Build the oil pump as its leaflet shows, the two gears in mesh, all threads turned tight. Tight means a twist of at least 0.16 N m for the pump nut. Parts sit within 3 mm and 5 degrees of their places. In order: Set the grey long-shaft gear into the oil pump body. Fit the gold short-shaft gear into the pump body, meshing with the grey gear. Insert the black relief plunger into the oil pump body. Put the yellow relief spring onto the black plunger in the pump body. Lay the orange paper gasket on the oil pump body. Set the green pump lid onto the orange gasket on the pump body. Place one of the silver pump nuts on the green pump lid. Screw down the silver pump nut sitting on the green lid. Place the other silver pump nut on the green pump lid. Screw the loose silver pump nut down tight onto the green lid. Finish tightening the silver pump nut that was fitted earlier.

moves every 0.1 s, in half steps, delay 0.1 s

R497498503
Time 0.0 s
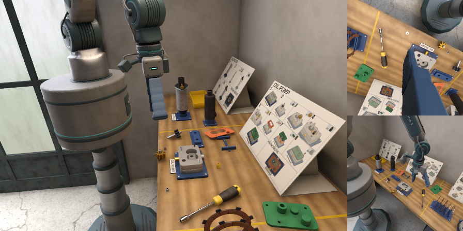C524 R482561396499600500480499598090e442423442

B499496500
B497485500
B495469500
B493455501
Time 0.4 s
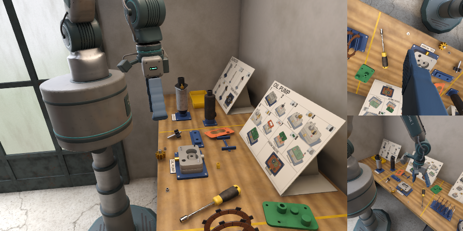C524 R481560392499600500480500598090e442423436

B491446501
B490443501
B491445500
B492452500
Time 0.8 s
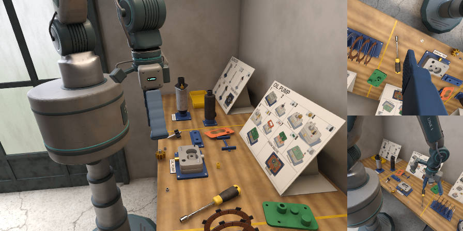C524 R483561367499600501480499598090e443423414

B494464500
B496480500
hold
hold
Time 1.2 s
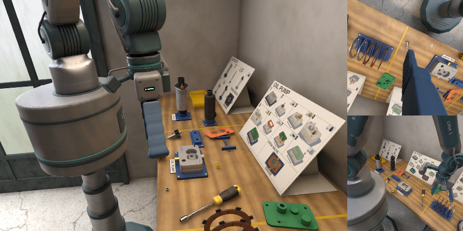C524 R483561358499600501480499598090e443422404

hold
hold
hold
R497498497
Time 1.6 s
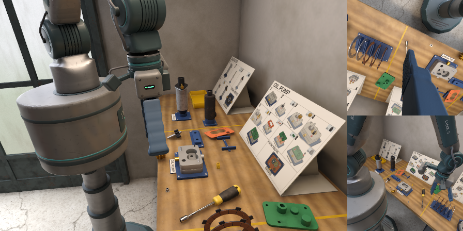C524 R483561358499600501480499598090e443423404

hold
hold
R499490520
R500480541
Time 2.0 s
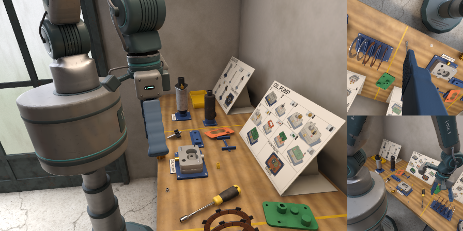C524 R483560359499600501480499598090e443422405

R502468572
R503462596
R507458615
R506458623
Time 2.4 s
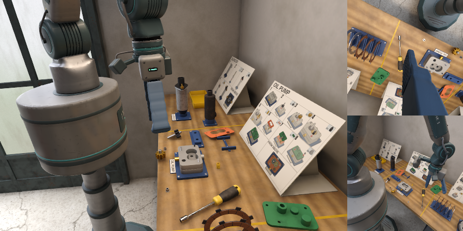C524 R485554376499600500480500598090e439416417

R505458625
R503458626503500500462
R503458626
R503460629
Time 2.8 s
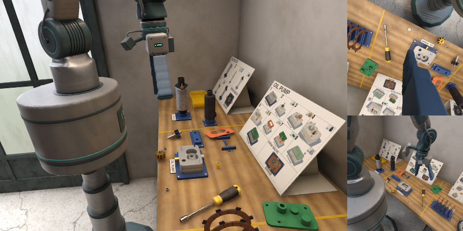C524 R486545401499600499480500598082e430411432

R502462630
R502462630503500497500
R505462630504498493500
R503464632506498489500
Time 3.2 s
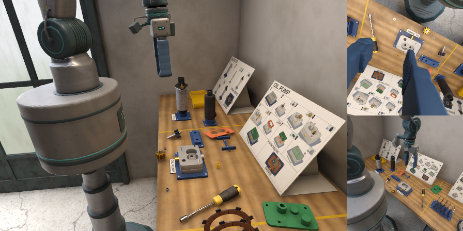C524 R487538427501600499480501598052e419408442

R503466632508500485500
R503468632508500482500
R502468630508498482500
R503470632509498480500
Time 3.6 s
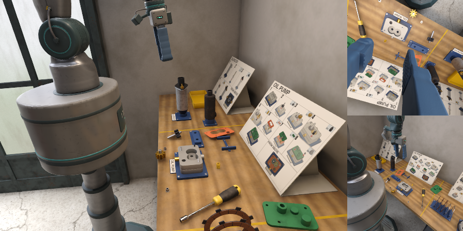C524 R489532453512599501479501598052e408407444

R500474632509500480500
R499478633508500479500
R496482630508498482500
R494488621508498485500
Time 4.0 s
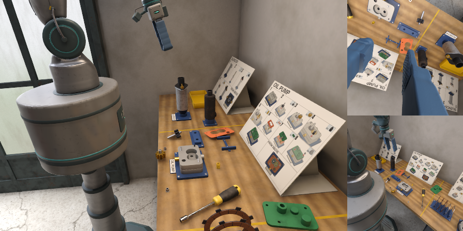C524 R489528479526597504479501598052e405407443

R490498603506498489500
R489506585505498490500
R488510558
R486512535504500496500
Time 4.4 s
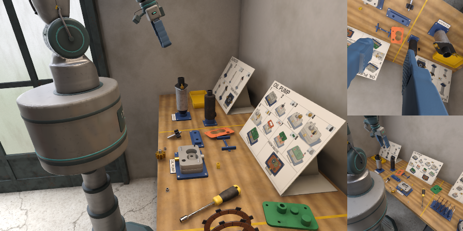C524 R488529496532595506479501598052e410407446

R490508515
hold
hold
hold
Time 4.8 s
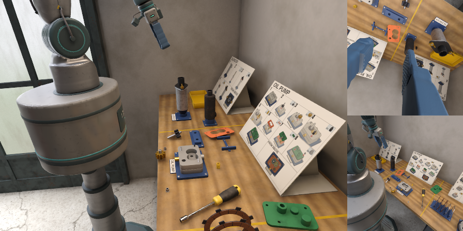C524 R486530498533594507479500598052e410407446

hold
hold
R497496497
hold
hold
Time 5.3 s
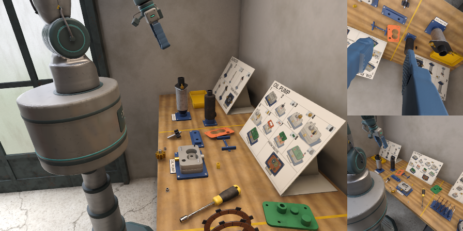C524 R486530498533594507479500598052e410407446

hold
hold
R499502499
R497508497e501510501
R497514497e500518500
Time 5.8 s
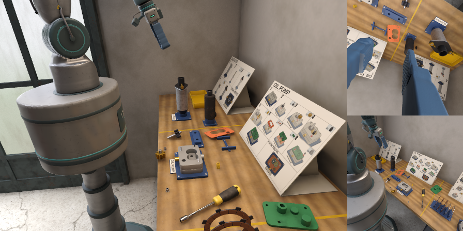C524 R487531498533594507479500598052e410408447

R497522497e499528499
R499528499e500532500
R499536499e500540500
R497540500e501544501
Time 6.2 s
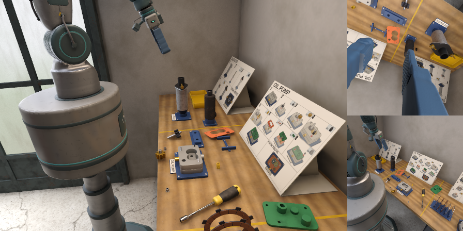C524 R487537498533594507479500598052e410414446

R496548498e504544504
R497550497e508544506
R499548499e505544506
R499542499e501544501
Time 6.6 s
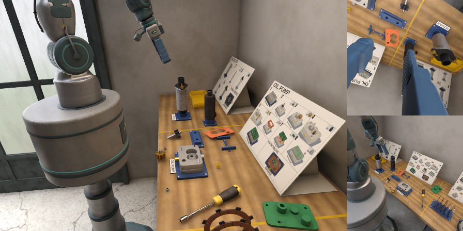C524 R487547498533594507479500598052e411423447

R496540498e500544500
R497540497e500544500
R499542499e501544501
R499542499e501544501
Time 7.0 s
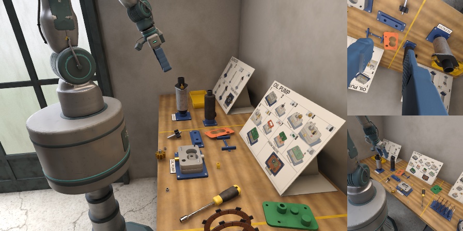C524 R486556498533594507479500598052e411432447

R499540499e500544500
R497542497e501544501
R497542497e501544501
R499540499e501544501
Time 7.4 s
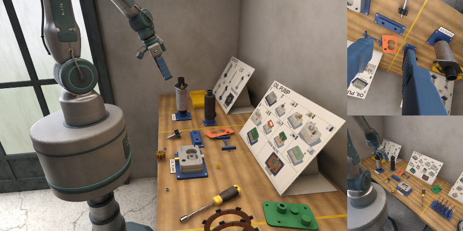C524 R486565498533594507479500598052e411441447

R499542499e501544501
R497542500e501544501
R496542498e501544501
R499540499e500544500
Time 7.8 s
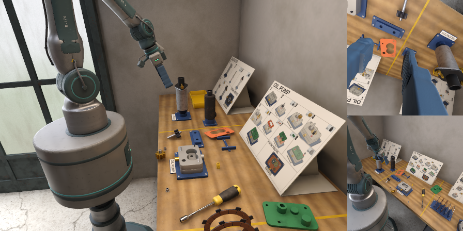C524 R486574498533594507479500598052e411450447

R499540499e500544500
R499540499e500544500
R499538499e500544500
R499542499e501544501
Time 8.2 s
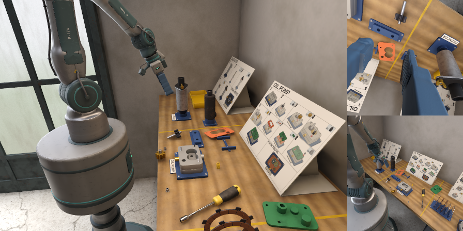C524 R486582498533594507479500598052e411458447

R499542499e501544501
R497542497e501544501
R497538497e500542500
R497538500e500542500
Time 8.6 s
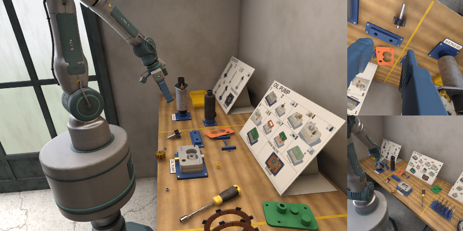C524 R486591498533594507479500598052e411467447

R497542500e501544501
R499544499e503546503
R499540499e500544500
R499538499e500544500
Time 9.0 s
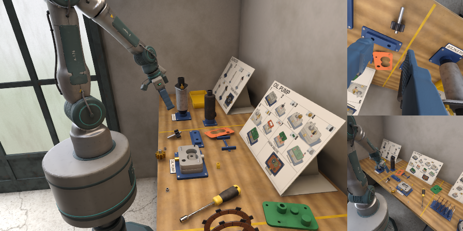C524 R486600498533594507479500598052e411476447

R499540499e500544500
R499544499e501544501
R499542499e500544500
R499542499e501544501
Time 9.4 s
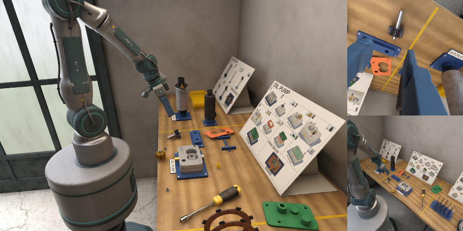C524 R486609498533594507479500598052e411485447

R497540497e500544500
R499542499e500544500
R497542500e500546500
R497542500e500546500
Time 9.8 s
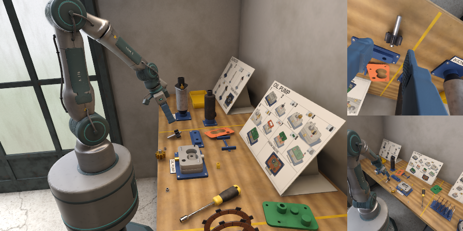C524 R486618498533594507479500598052e411494447

R499536499e497544497
R499530499e495544494
R499524499e496536496
R499516499e499524499
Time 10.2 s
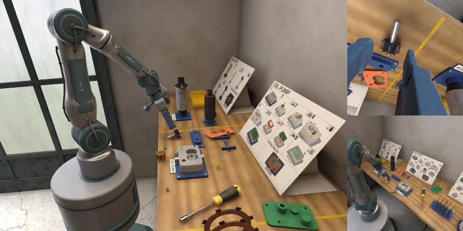C524 R486625498533594507479500598052e410502446

R499508499e501510501
Re501504501
hold
hold
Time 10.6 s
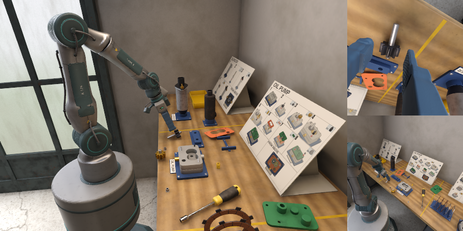C524 R486626498533594507479500598052e410504446

R507510496499500501500
R513522493500502503500
R517530492500502503500
R514532492500502503500
R513530496
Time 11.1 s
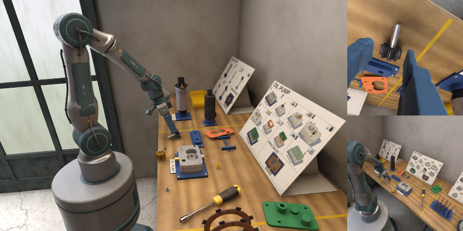C524 R489631497531595506480500598052e416504450

R510530499
R508528500
R506524500
R504514499
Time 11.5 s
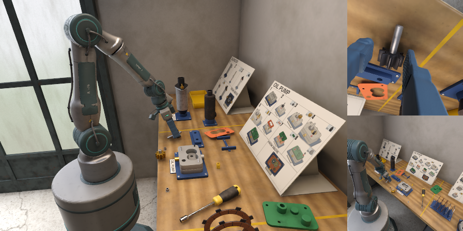C524 R491637497530595506480500598052e421505455

hold
R499498496
R497496497500500500460
R499498499500500500460
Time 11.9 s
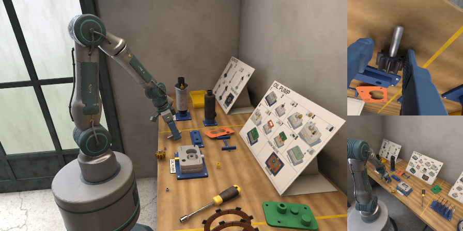C524 R492638497531595506480500598052e422505455

R499498499500500500460
R499498499500500500460
hold
hold
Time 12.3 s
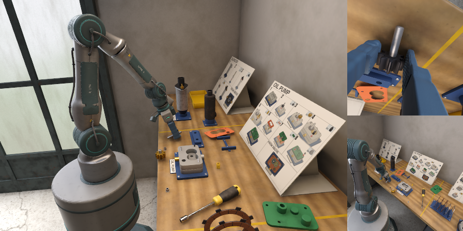C524 R492638496530595506480500598041e422505455

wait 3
R499486499500494503500
R499474499497486508500
R494462497494474520500
R489458497488462531500
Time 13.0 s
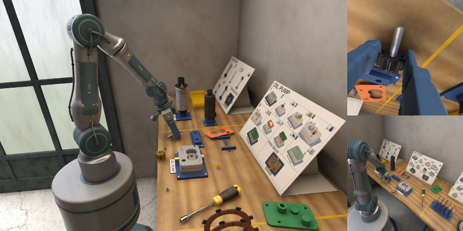C524 R492635496526596507474500596041e421505453

R486454497482450539500
R482454495476440545500
R476458492470436544500
R473462489465436541500
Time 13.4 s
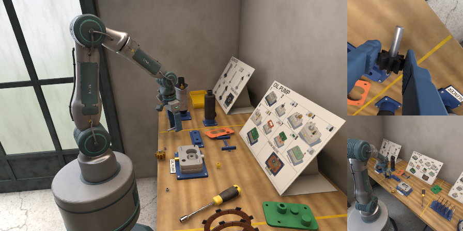C524 R489628496502600500446501584041e424506455

R471466486459436536500
R469470485455436531500
R468474486451436527500
R469478488448436521500
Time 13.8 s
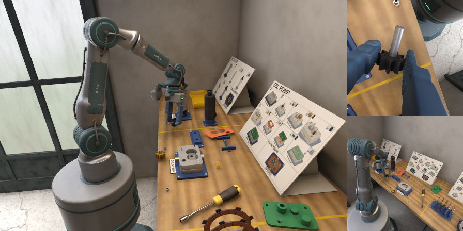C524 R483620493482592466412500547041e433510467

R469482488446436515500
R471486489445438508500
R473494492445438503500
R477502497446438498500
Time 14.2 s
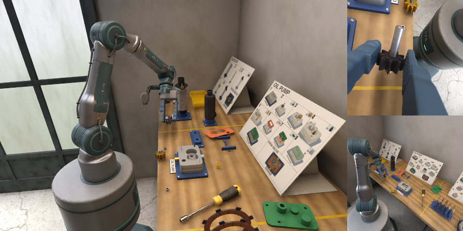C524 R478617492498571429400501504041e433514480

R483512500448438491500
R491520503450438484500
R500526503451438480500
R505530506454440477500
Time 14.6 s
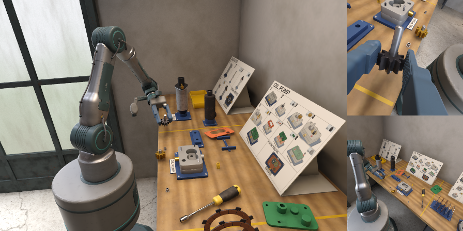C524 R475620492537540416408501460041e428520496

R508532506461444473500
R510530507468448472500
R508526506475460477500
R507522504484472483500
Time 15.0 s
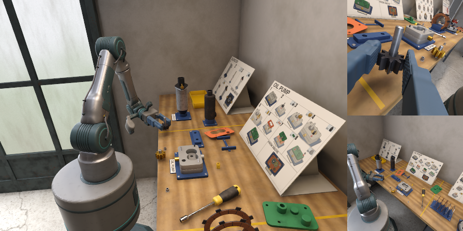C524 R477627495572508431431500428041e423533514

R504512502492486491500
hold
R497498497
hold
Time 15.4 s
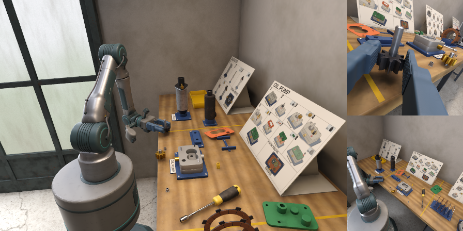C524 R478630495578500438438500422041e423537518

R499498499
R499500499
R499504499
R499506499
R500506497
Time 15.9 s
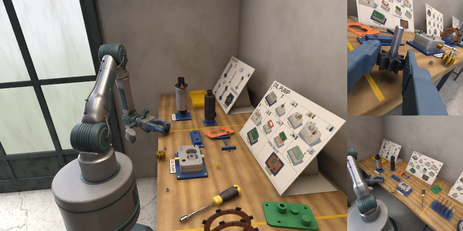C524 R478631495578500438438500422041e423538518

R499504496
R497502497
R499502499
R499504499
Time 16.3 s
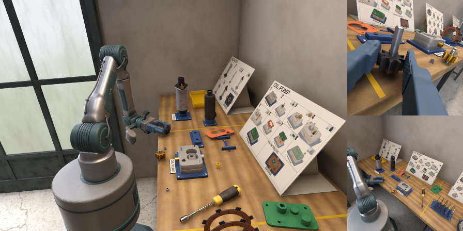C524 R478632495578500438438500422041e423539519

R499504499
R499498499
hold
hold
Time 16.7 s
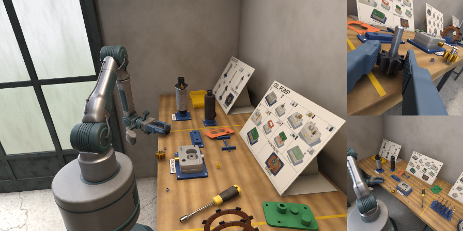C524 R478632495578500438438500422041e424539520

hold
hold
hold
R499498499500500500515
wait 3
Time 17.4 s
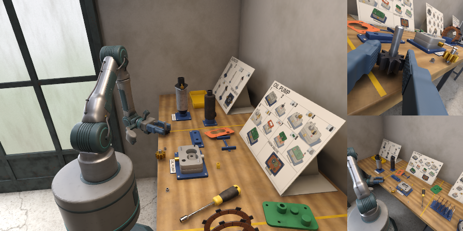C524 R478632495578500438438500422054e424539520

hold
R499496496
R496496493
hold
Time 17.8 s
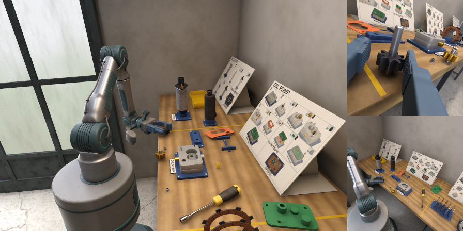C524 R478632495578500438438500422056e423539519

R496496496
hold
hold
hold
R487494507
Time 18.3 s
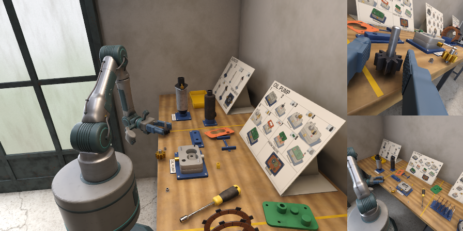C524 R478632495578500438438500422056e423539519

R474490516
R464486526
R462484527
R467486523
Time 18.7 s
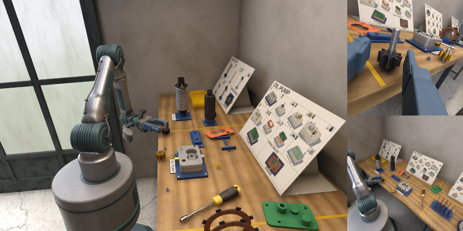C524 R473630499578500438438500422056e419538519

R474486516501500501500
R486484511510504510500
R494478508522512523500
R498474507537520539500
